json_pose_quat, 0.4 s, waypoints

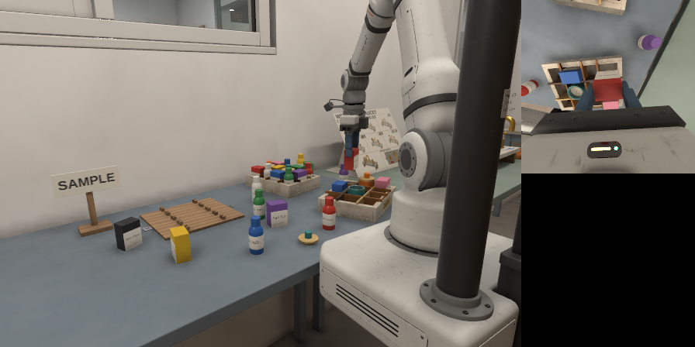R 473 -210 154, 0 0 -100, 42 -91 0, 47. Base. Camera -288 583 368, 83 -49 -25, -51 -86 -3
{"arm": {"position": [0.473, -0.210, 0.154], "rotation": [0.001, 0.976, 0.218, 0.001], "gripper": 0.047}, "base": [0.000, 0.000, 0.000]}

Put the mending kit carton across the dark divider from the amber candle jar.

{"arm": {"position": [0.472, -0.210, 0.125], "gripper": 0.037}}
